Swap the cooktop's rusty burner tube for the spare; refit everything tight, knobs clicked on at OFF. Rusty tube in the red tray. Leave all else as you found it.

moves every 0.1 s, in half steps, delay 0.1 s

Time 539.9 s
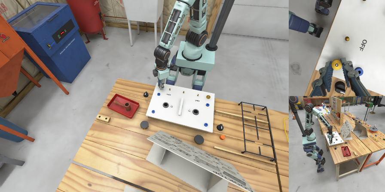C556 R516693400500600500535500406023e556557444

hold
R500500502500546502500
R500500502500594502500
R500500502500610500500
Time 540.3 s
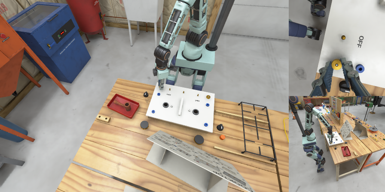C556 R516693400500600500511500401023e557557444

R500500500500612500500
R500500500502612502500
R500500500502612502500e515500485
R500500500500610500500
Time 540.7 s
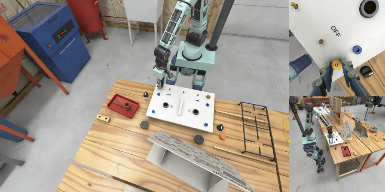C556 R517693400500600500433500426023e559557442

R500500500500610500500
R500500498502610500500
R500500498502612500500
R500500498500612502500
